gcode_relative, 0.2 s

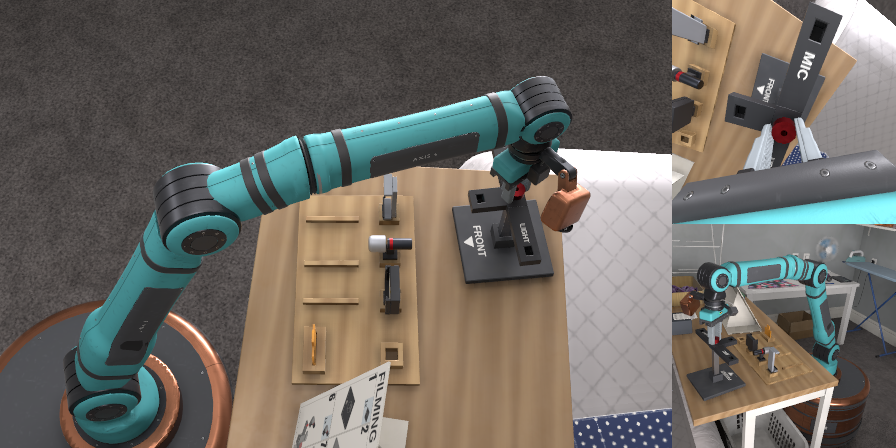R 880 131 192, 0 -1 -100, 85 52 0, 30. Camera 502 -669 1482, 4 51 -86, 99 -11 -2

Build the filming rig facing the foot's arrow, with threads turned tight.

G91 G1 X0.1 Y-0.2 Z-0.4 A0.5 B0.1 C-22.8 S0.5
